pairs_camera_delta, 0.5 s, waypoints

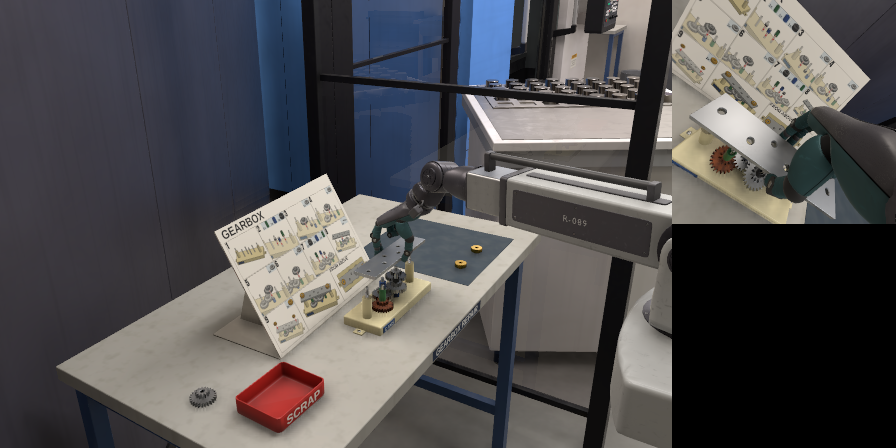R 130 68 1463, 3 92 39, -83 -19 52, 51, tips 16 15 122, 24 81 123, 7 81 122, -8 28 64, -17 31 56. Base. Camera 778, -3 -92 -39

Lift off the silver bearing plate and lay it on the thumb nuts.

position x=+132 y=-70 z=+111 rotation rx=-0.1 ry=+0.0 rz=+0.0 grip=-15 thumb thumb_x=+2 thumb_y=+22 thumb_z=-5 index index_x=-1 index_y=-10 index_z=-1 middle middle_x=+0 middle_y=-11 middle_z=-2 ring ring_x=+0 ring_y=+0 ring_z=-2 little little_x=+1 little_y=+0 little_z=+1
